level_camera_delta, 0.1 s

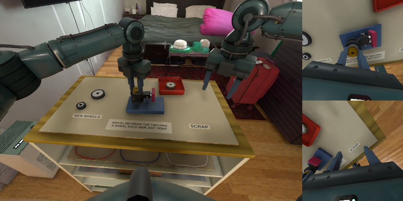R 218 254 333, 0 100 0, 81 0 -59, 67. L -60 303 407, -1 100 0, 86 1 -50, 29. Base. Head -4 42. Camera 413, 0 67 74, 100 0 0

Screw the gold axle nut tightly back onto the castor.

R500500500500500500500 L501501501500556501495 B500500500
